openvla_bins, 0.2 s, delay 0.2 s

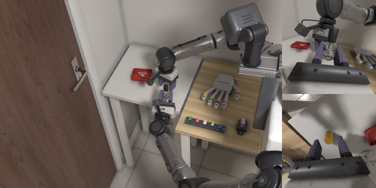R 125 -45 1747, 11 65 75, -78 -41 47, 49. L 112 2 1633, 19 -87 46, 97 10 -22, 31. Base. Camera 2131, -11 -65 -75

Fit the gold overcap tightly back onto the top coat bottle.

129 136 138 128 128 128 132 128 128 128 128 128 128 1 128 128 128
